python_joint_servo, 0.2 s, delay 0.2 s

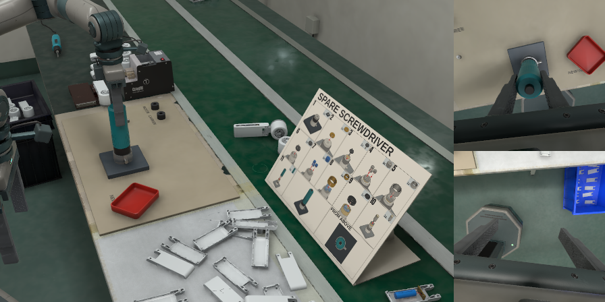R joints 100 64 -75 134 110 -104 73, 408 -309 236, 0 0 -100, 0 -100 0, 128. L joints 99 39 -92 104 97 -91 73, 597 195 168, 0 0 -100, 15 -99 0, 47. Torso joints 594. Base. Camera 651 -1083 897, 16 81 -56, 98 -19 0
right.servo_j([1.750, 1.115, -1.313, 2.342, 1.926, -1.810, 1.281])
right.gripper.move(0.128)
left.servo_j([1.729, 0.688, -1.609, 1.814, 1.700, -1.595, 1.276])
left.gripper.move(0.047)
torso.move(0.594)
base.move(0.000, 0.000, 0.000)

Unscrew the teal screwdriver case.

right.servo_j([1.749, 1.116, -1.313, 2.343, 1.924, -1.809, 1.281])
left.servo_j([1.759, 0.685, -1.651, 1.818, 1.713, -1.570, 2.291])
left.gripper.move(0.037)
